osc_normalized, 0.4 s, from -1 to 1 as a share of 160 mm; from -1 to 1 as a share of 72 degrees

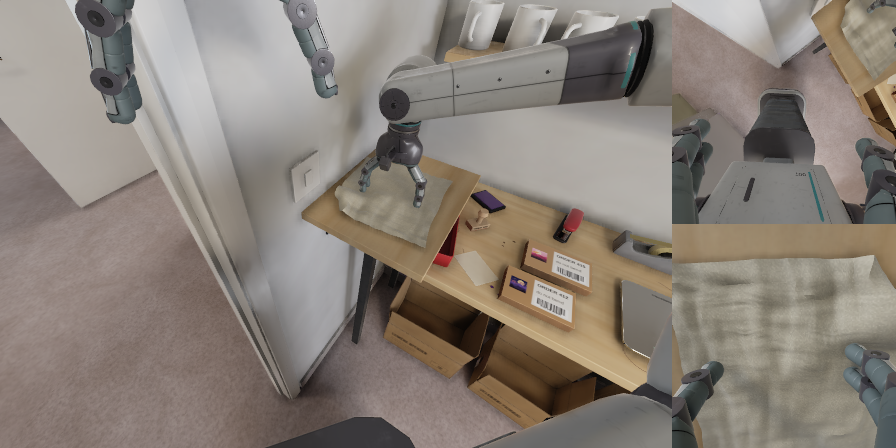R 544 -284 1095, -1 0 -100, 70 72 0, 110, tips 0 -64 146, 12 63 147, -12 63 146. L 341 -7 1418, 0 0 -100, 0 -100 0, 126, tips 0 75 145, 12 -74 147, -12 -74 147. Camera 108 -24 1496, 67 -20 -72, -27 -96 2

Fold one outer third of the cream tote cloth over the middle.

[0.081, -0.042, -0.115, 0.000, 0.000, 0.000, -0.75, 0.000, 0.000, 0.000, 0.000, 0.000, 0.000, 0.000, 0.000, 0.000, -0.003, -0.001, 0.001, 0.000, 0.000, 0.000, -1.00, 0.000, 0.000, 0.000, 0.000, 0.000, 0.000, 0.000, 0.000, 0.000]
